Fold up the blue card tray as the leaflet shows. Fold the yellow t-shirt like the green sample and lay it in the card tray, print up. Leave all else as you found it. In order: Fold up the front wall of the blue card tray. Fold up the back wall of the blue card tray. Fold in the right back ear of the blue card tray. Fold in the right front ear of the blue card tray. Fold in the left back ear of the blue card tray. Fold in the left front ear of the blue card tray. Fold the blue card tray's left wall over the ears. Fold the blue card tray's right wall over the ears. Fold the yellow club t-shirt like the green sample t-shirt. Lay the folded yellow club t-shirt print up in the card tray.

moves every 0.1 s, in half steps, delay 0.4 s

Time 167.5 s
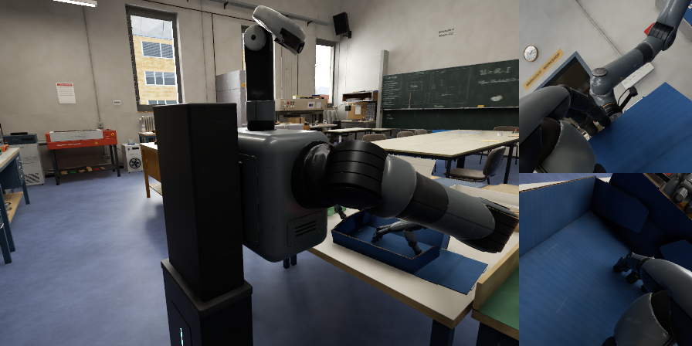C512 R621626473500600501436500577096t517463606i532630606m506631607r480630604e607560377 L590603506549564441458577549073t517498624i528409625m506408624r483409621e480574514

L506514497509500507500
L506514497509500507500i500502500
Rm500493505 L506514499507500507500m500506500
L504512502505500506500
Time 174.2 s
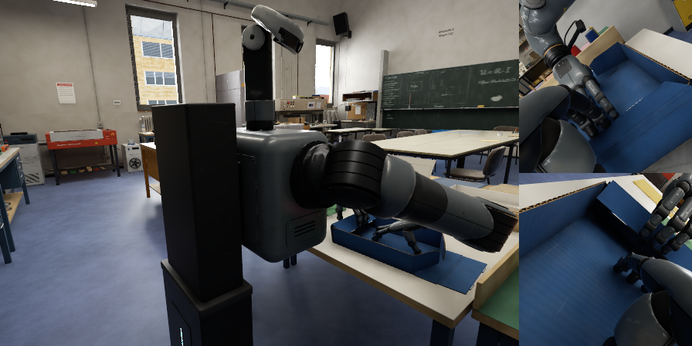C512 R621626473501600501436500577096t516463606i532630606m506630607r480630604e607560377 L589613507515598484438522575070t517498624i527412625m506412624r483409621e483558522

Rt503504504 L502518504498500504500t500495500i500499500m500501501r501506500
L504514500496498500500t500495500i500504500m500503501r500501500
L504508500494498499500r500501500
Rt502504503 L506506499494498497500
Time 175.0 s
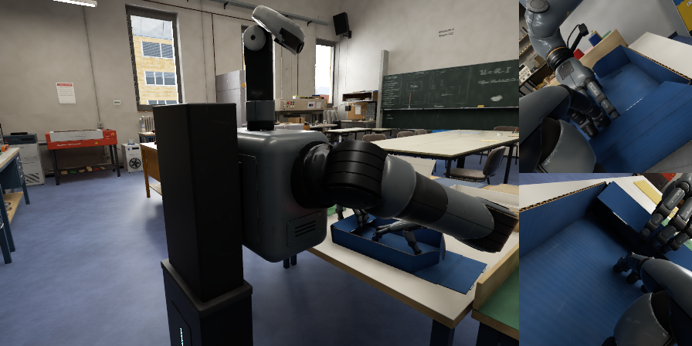C512 R621626473501600501435500576096t517463607i532630606m506630608r480630604e607560377 L589613507517596480438526574065t517492624i528408625m506412624r484413621e483559522

Rm500495503 L506506497t500496500r500501500
Rt501503503 L508506495502500502500t500496500i500505500m500504500
L508508495t500496500i500504500m500504500
R502520498m500496503 L508508495502500504500r500501500
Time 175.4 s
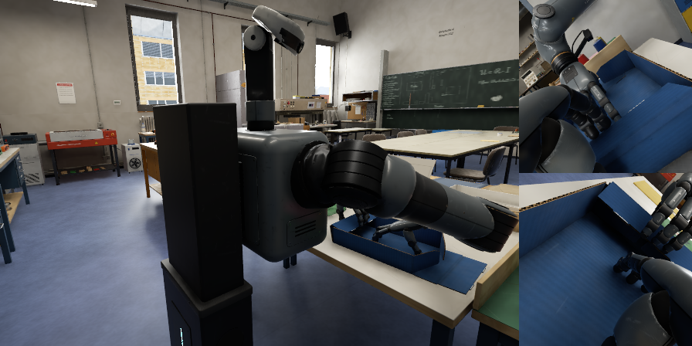C512 R621626473500600501435499576096t518463606i532630606m506630608r480630604e607560377 L590612506520595476439531573063t517491624i527410625m506414624r484414621e483561521

L508510495505500506500
R504520496 L510512495507500505500i500501500m500501501
Rt501503503 L510512495507500505500t501495500r500501500
Rm500497502 Lt501493500i500503500m500503501
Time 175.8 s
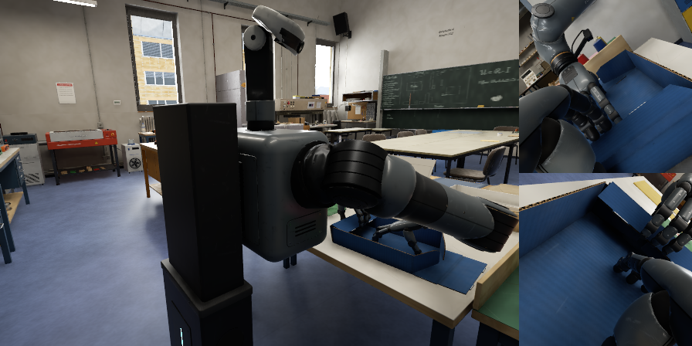C512 R621626473500600501435499576096t517463606i532630606m506630608r480630604e607560377 L590613505520595477439530573056t517488624i527415625m506417624r484414621e483561521

Rt500503503 L504504498500500502500t501492499i500504500m500504500r500501500
L504504500t500491499i500505499m500505499r500501500
Lt501490499i500505500m500505499
Lt501489499i500505500m500506499r500502500
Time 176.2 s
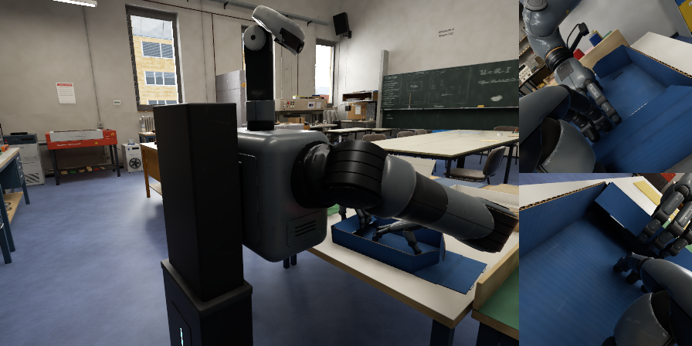C512 R621626473500600501435499576096t517463606i532630606m506630608r480630604e607560377 L591614505517597481438525574054t517488624i527416625m506418624r484415621e484560522

L504502500500500502500t501488499
Rm500497502 L506504497505500506500t501486498i500505499m500507499r500502500
Rt500503502 L508506495511500509500t501485498i500506499m500507499r500502500
Rm500498502 L508508495515500512500t502484498m500507499r500502500e517478506
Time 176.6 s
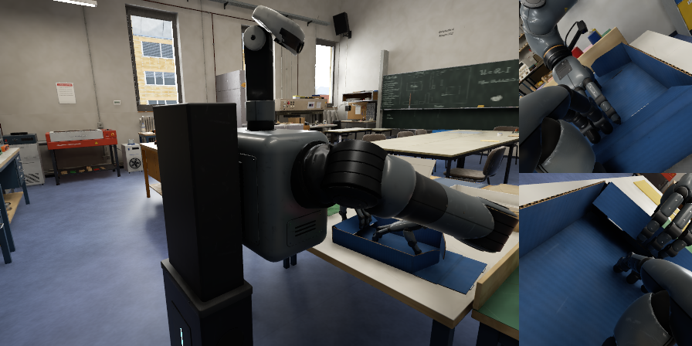C512 R621626473500600501435500576096t517463606i532630606m506630608r480630604e607560377 L591614504516597481438525574049t517486623i527420624m506420625r484416621e485560522

L508510495518500514500t502483498i500505500r500502500
Rm500498503 L506510497518500514500t502483497m500507498r500503500
L506512499516500514500t502483497i500505500
L506510499509500509500t502481497i499508499m500510498r500503500
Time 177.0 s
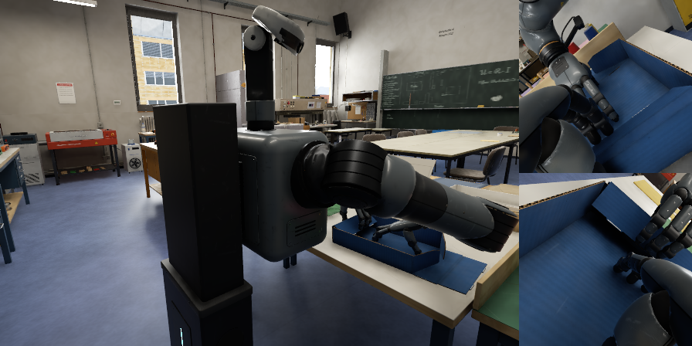C512 R621626473501600501435500576096t517463606i532630606m506630607r480630604e607560377 L591615504512598486437519575045t516484623i526423624m506422625r484418621e486559522

Rt501502502 Lt502481496i499509498m500510497r500503499
Rm500498502 Lt502480496m500510497r500503499
Lt502480496i499508499m500510497r500503500
Lt502479496m500511497
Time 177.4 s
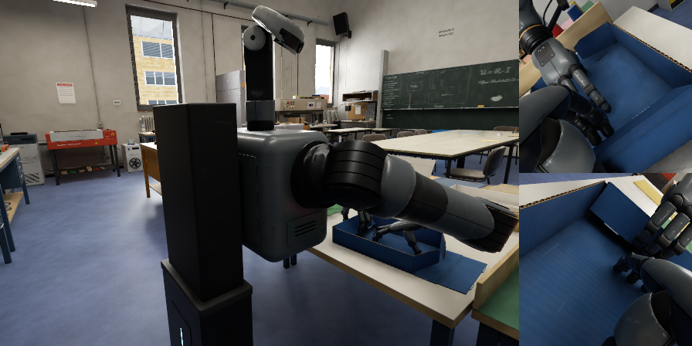C512 R621626473501600501435500576096t517463606i532630606m506631608r480630604e607560377 L591616505501600499436502577039t517480623i526425624m506424625r485421621e490555523

Lr500502500
Lt502483497i500506499m500509497r500502500
Rm500499502 Lt502488498i500503499m500507497
L506504497t502486497i500504499m500508496r500502500
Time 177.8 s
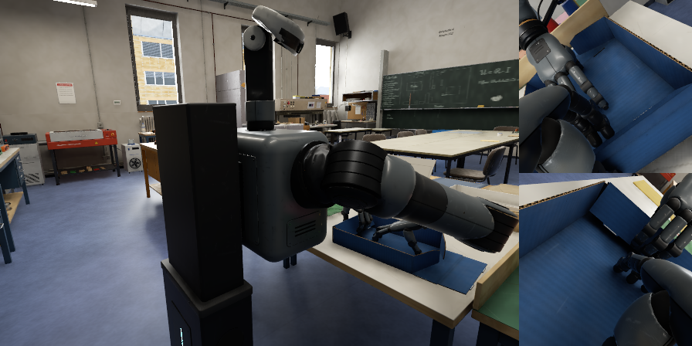C512 R621626473500600501435499576096t517463606i532630606m506631608r480630604e607560377 L591616505499600500436499576035t516478623i526428624m506425625r485425620e491554523

L504506502500500500500t503474493i499511497m500512495r500503500
L500510504t503473492r500503499
L499512506502500502500t503472492i499514497m500515495r500504499
L500512502t503475492i499511498m500509498
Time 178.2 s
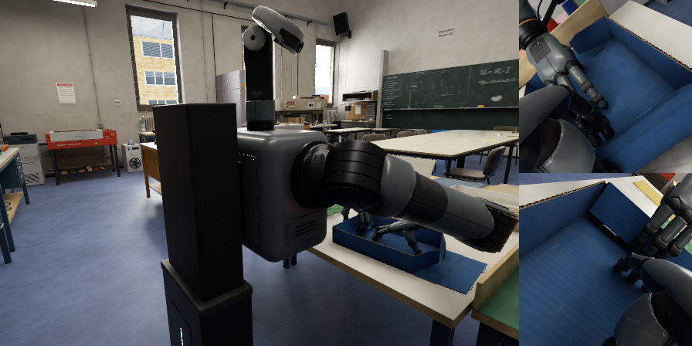C512 R621626473500600501435499576096t517463606i532630606m506631608r480630604e607560377 L591616505499600501436499576035t516478623i526428624m506426626r485427621e491554523

Rm500498501 L502510500502500502500t503477492i499510498m500508498r500502500
L502512500502500504500t503477492i499510497m500508498r500502500
L502514502t503476491i499512496m500510497r500502500
L500514502t503475490i499513496m500511497r500502500
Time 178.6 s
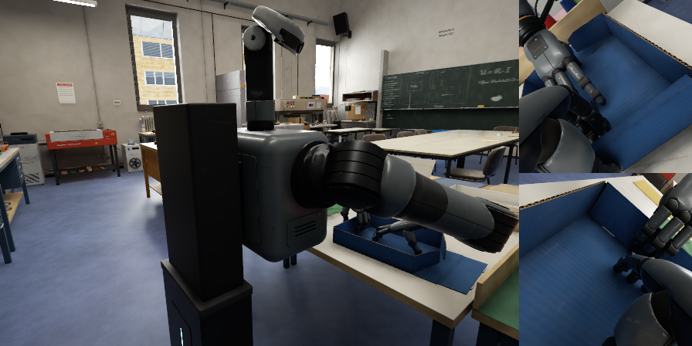C512 R621626473500600501435500576096t517463606i532630606m506631608r480630604e607560377 L590617506498600502435497576017t517468621i525436623m506435622r485431620e490554523

Rm500498502 L500516502t503473489i499513496m500511496r500502500
L500516502t503472489i499514496m500512496r500502500
R502518498 Lt504472488i499514495r500503500
L500516502t504472487i499515494m500512495
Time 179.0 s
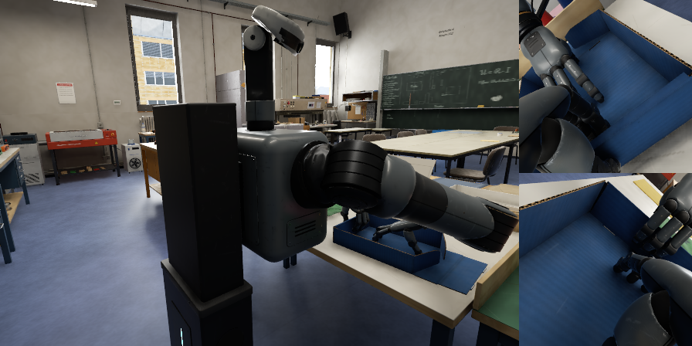C512 R621626473501600501436500576096t517463606i532630606m506632607r480630604e607560377 L589618507497600504436495576012t517466621i525438623m506438622r486433620e491554523

Rm500497503
Rt502502502 Li499513495r500503500
Lt504474488i499513495m500511495
hold
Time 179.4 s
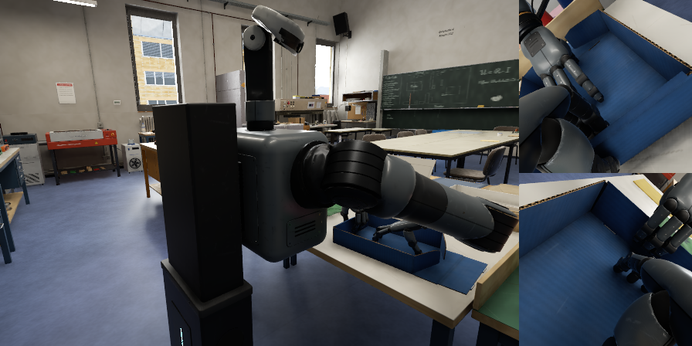C512 R621626473501600501436500577096t517463606i532630606m506632607r480630604e607560377 L589618507497600504436495576008t517464621i525439623m506439623r486436620e490554523

Lr500503499
hold
L504514498500500502500
L504514498505500506500
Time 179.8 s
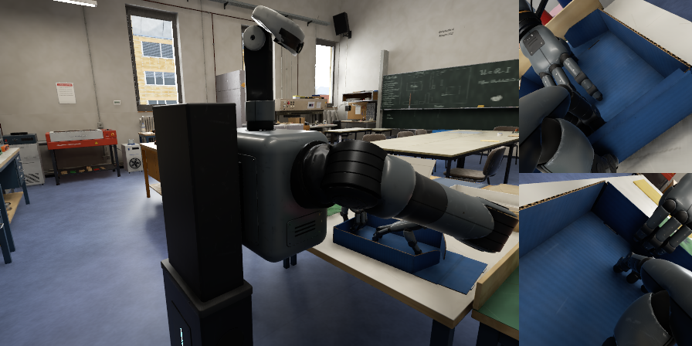C512 R621626473501600501435500576096t517463606i532630606m506631607r480630604e607560377 L589618508497600504436495576004t517462621i525442622m506441622r486440620e490554523

L504516498509500511500
L504516500514500515500
L504516500514500515500
L504518500513500513500
L502518500513500513500
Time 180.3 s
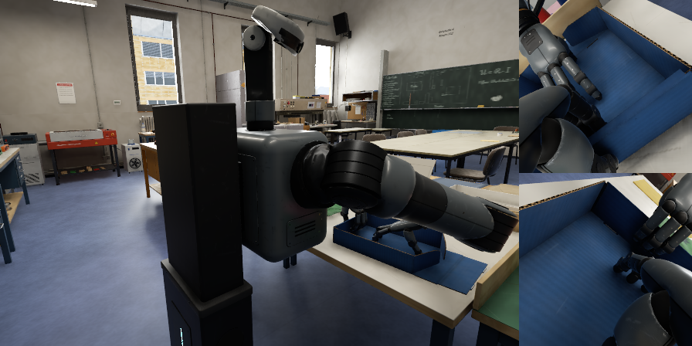C512 R621626473501600501435500576096t517463606i532630606m506631607r480630604e607560377 L589618507496600506436493576004t517462621i525442622m506442622r486440619e491553523

Rt501503502 L502518502509500509500
hold
R500518498 L498518504t503471486i499511496
Rm500496502
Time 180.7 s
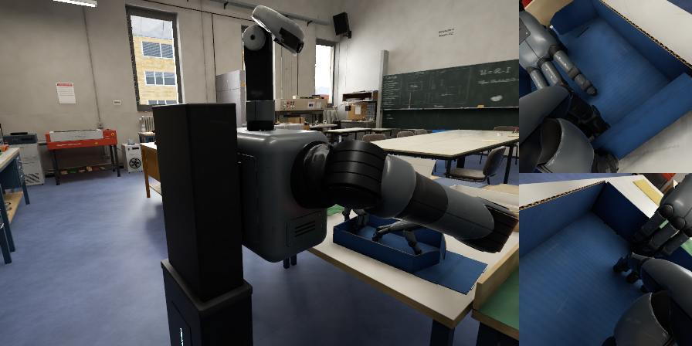C512 R621626473501600501436500576096t517463606i532630606m506631607r480630604e607560377 L589618507486598517437478575004t517463621i525442622m506442622r486441619e495552522

Lt502478491i500508497m500508497
Rt502502502 L499514506494500499500t501492498i500503499m500503499
Rm500496503 L497508506487500493500t500501500i500499500m500499500r500499500
L497506506485500490500t500501500i500499500r500498500
L499504506487500489500t500502500i500498500m500498500r500497500
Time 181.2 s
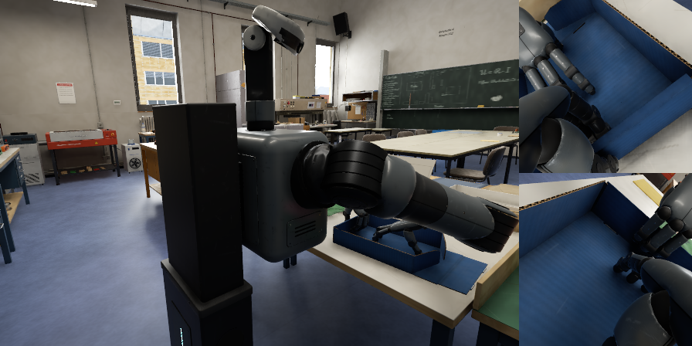C512 R621626473501600501436500577096t517463606i532630606m506632607r480630604e607560377 L589618507484597519438475574004t516463621i525443622m506442622r486441619e497551522

L499502506487498491500t500502500i500498500m500498500r500497500
L499502506489498491500t500503500i500497500m500497500r500497500
R500518498 L500502504493500495500m500497500
hold
